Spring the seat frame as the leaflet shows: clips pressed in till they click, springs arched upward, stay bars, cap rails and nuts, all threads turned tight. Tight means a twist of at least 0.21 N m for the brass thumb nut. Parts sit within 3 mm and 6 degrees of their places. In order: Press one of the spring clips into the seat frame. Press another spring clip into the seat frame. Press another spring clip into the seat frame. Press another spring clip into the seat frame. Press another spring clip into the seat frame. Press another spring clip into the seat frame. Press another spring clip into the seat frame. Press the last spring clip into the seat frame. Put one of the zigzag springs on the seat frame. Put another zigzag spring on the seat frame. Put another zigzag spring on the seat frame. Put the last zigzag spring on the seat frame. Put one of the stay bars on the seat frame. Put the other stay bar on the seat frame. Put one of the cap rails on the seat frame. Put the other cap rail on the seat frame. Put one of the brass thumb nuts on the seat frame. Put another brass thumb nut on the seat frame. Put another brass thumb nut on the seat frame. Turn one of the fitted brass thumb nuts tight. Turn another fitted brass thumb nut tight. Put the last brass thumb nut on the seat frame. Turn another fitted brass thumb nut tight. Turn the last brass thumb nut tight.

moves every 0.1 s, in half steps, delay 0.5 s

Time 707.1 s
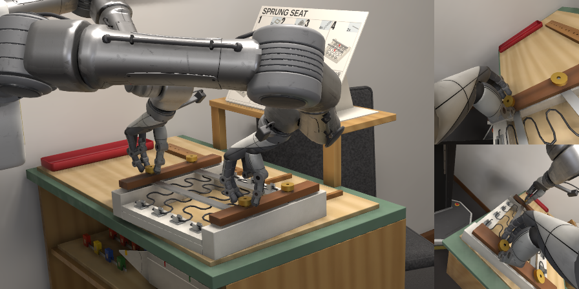C515 R506619590500600500425500566029t515528634i526574634m507573635r489545562e519540497 L454619651500600500576500435028t515472634i526428635m507428635r489455562e421520681

R496498499501492498500 L498500501500492500500
R496496499501454498500 L498498501500454500500
R498496501498414499500 L498498501500414500500
R497496503498392499500 L498498501500394500500e486512515
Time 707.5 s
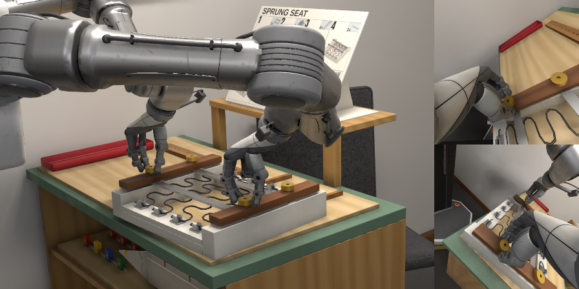C515 R506619590500600500425500566030t515527634i526573635m507573635r489543569e519540497 L454619651500600500576500435030t515472634i526427635m507427635r489457570e421519681

R497496503498388499500 L496498501500388500500
R496496501498388499500e500492610 L496496499498386499500
R494496498498386499500 L494496498498386499500e452512538
R496496499497386497500 L496496501498386499500
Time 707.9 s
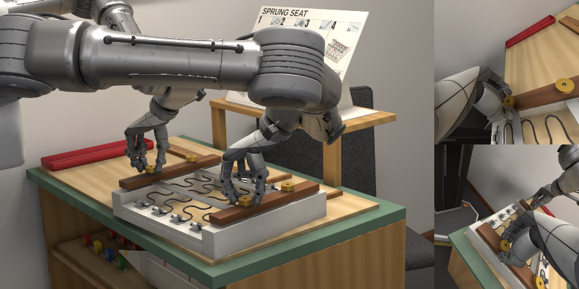C515 R506619590500600501408500539030t515527634i526573635m507573635r489543571e520541504 L454619651500600500592500461030t515472634i526427635m507426635r489457571e420521682

R496498501497386497500 L496498499498386499500e434498542
R498498501496386499500 L496500499498386499500
R498498499498386499500 L498500499498388499500e425486537
R499500498499386498500 L498500499499388498500
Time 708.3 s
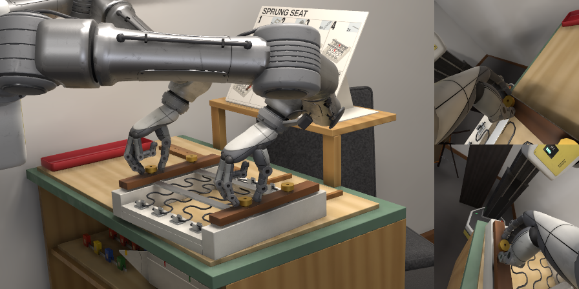C515 R506619590500600501408500460030t515527634i526573635m507573635r489543571e520540525 L454619651500600501591499541030t515472634i526427635m507426635r489457571e412523689

R499500498499394498500 L497498497499394498500e433466523
R499498498499432498500 L497496497498432499500
R499498498498474499500 L499498498498474499500
L501500498
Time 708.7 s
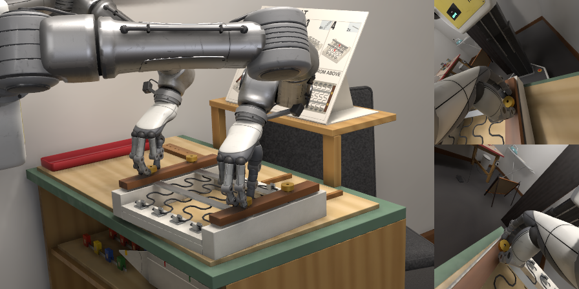C515 R506619590499600501467501406030t515527634i526573635m507573635r489543571e518535539 L453619651500600501532499595030t515472634i526427635m507426635r489457571e397520697

Rt500501500i500499500m500499500 Lt500498500i500501500m500501500
Rt501504500i500495500m500496500 Lt501495500i500504500m500505500
L497498497501500498500t501495500i500504500
Ri500495500m500496500 Lt501495500i500505500m500505500
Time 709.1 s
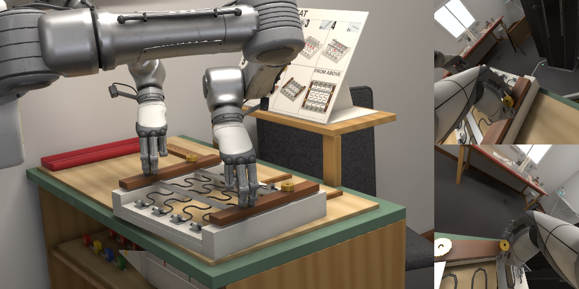C515 R506619590500600500517500401030t515527634i526573635m507573635r489543571e517531544 L453619651500600500483500599030t515472634i526427635m507426635r489457571e389515700

Rt500500501i500495500m500496500 Lt500501500i500505500m500499500
Rt500499500i499500500m500501500 L499498498i500502500m500499500
Rt501510497i499496498m500496498r500500499 Lt501489497i499504499m500506498r500500499
Rt502521493i498491497m500492496r500500497 Lt502479494i499507497m500510496r500500497
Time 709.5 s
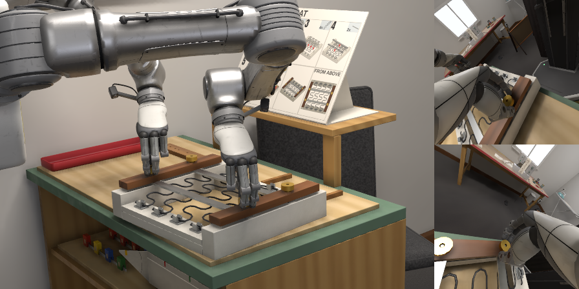C515 R506619590500600500517500401024t515530634i526570635m507570635r489543571e517531544 L453620651500600500483500598023t515469634i526430635m507430635r489457571e388515700

R498498499500506500500t503528490i498487496m499487495 L498498499500508500500t501485496i499505498m500507498
R499498498500544500500t502526491i498487496r500500497 L499498498500546500500t501484496i499506498m500507498r500500497e526528495
R497498497501586498500t502525491i498486495m499487495r500500497 L499498498502586501500t501482495i498508498m499509497r500500497
R499498498502610501500t502525491r500500497 L499498498502608501500t502479493i498509497m499511496r500500497e578542472
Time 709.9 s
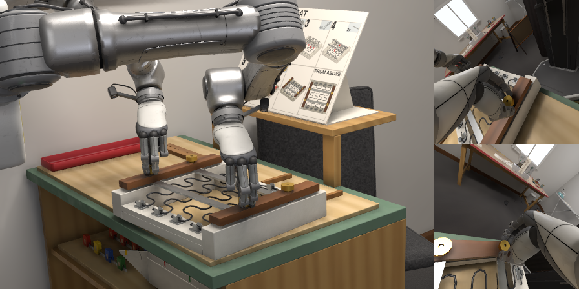C515 R506619590500600500517500401022t515530634i526568635m507569635r489543571e517531544 L453619651500600500483500598022t515469634i526432636m507430635r489457571e388515700

R499498498502614501500t502525491r500501497 L499498498500612500500t502477492i498511497m500512495r500499497e586526462
R497498497502612501500t502525491r500501497 L497498495501612502500t502474490i498512495m500513494r500499497
R496498499502610501500t502525491r500501497e510524434 L497498497502614501500t502473489r500499497e582514452
R496498499502612501500t502525491r500501497 L497498497502614501500t503472490i498512496r500499497
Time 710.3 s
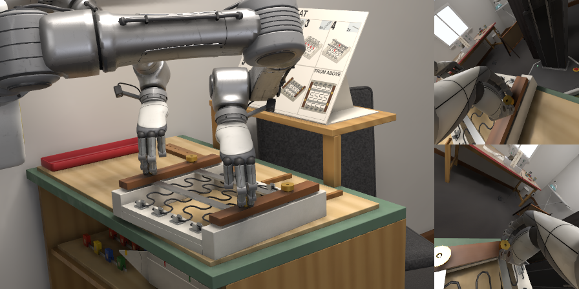C515 R506619590501600499486500401019t516533633i526567635m506568635r489543567e518534542 L453620651501600500514500599019t516467634i526432635m507431635r489457567e393519699

R496498499502612501500t502525491 L497498497502614501500t502473490e562502455
R498498501502612501500t502525491i497487496r500501498 L497498497502614501500t502473490r500499498
R498498501502612499500t502526491r500501499 L496498499502614501500t502472489r500499499e541492466
R498498501502612499500t502525491r500501499 L496498499502612501500t502473489r500498499
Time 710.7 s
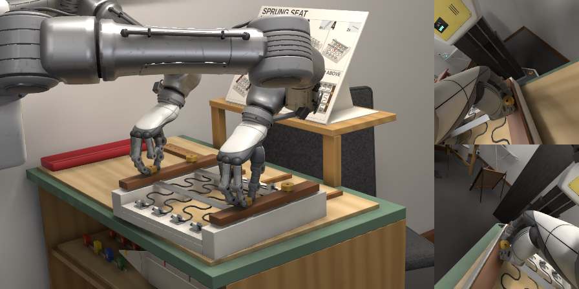C515 R506619590500600500418500443018t516533633i526567635m507568635r489544563e520540530 L454620651501600499582500558018t516467634i525433634m506432635r489456563e408523691

R498498501502604501500t501519494i499490497m500490497 L494498498502606501500t501479493i499509497m500509496r500499500
R499498502502566501500t500507498i500497499m500497499 L494498498502568499500t500493498i500503499m500503499r500501500e511492489
R499498504502526501500t500499500i500501500m500500499r500499500 L494498500502526499500t500501500i499500500m500499500
Rm500500499 L494498500500506500500i499499500
